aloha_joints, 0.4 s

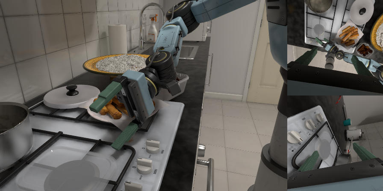R joints 68 21 -109 106 -15 -23 -5, 383 129 98, 33 87 -38, 13 35 93, 110. L joints 117 14 -91 85 115 -97 72, 421 15 394, 0 0 -100, 0 -100 0, 110. Torso joints 428. Camera 203 464 322, 28 -88 -38, -96 -29 -1
[2.034, 0.238, -1.592, 1.477, 2.012, -1.698, 1.262, 1.00, 1.185, 0.373, -1.901, 1.853, -0.261, -0.394, -0.096, 1.00, 0.428]

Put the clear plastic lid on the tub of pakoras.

[2.034, 0.238, -1.592, 1.477, 2.012, -1.698, 1.262, 1.00, 1.160, 0.376, -1.895, 1.840, -0.282, -0.386, -0.099, 1.00, 0.428]
